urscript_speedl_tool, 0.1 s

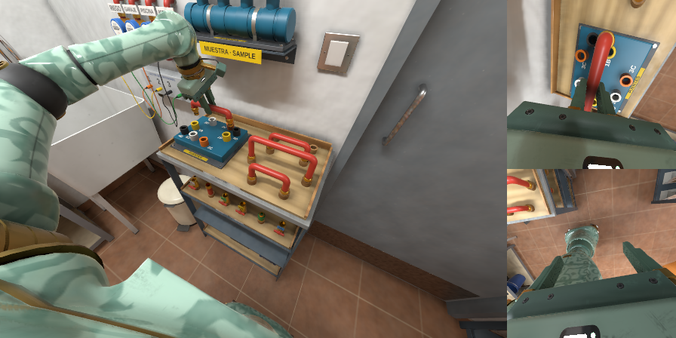R 279 92 51, 0 100 0, 91 0 -41, 110. L -144 283 531, 14 96 25, -46 28 -84, 19. Camera 444, 0 74 67, 100 0 0

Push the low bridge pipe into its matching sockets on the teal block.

speedl(in_tool([0.000, 0.000, 0.000, 0.00, 0.00, 0.00]), a=5) # right
rq_move(0) # right
speedl(in_tool([-0.042, 0.023, 0.070, -0.05, 0.03, -0.01]), a=5) # left
rq_move(255) # left
